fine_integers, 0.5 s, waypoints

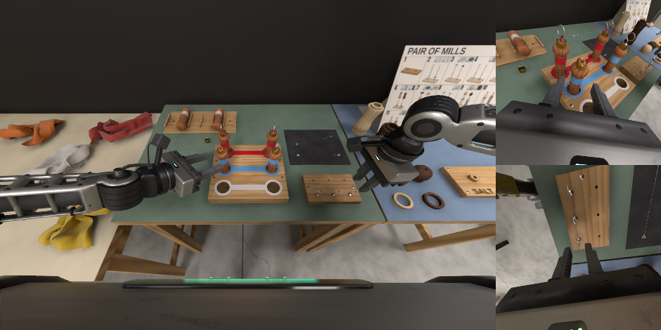R 330 -307 93, -4 0 -100, 100 6 -4, 26. L 382 103 112, 63 -63 -46, -70 -71 0, 50. Base. Head 0 55. Camera 112 0 486, 57 0 -82, 0 -100 0
32992,-30726,9316,-21328,-22718,412,2558,38245,10291,11157,22120,-9065,13427,4975,0,0,0,5,9586

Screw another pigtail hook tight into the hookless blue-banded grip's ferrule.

32827,-31216,8697,-20840,-23180,422,2558,38319,10193,11062,22139,-9055,13412,4975,14,3,1,1,9583
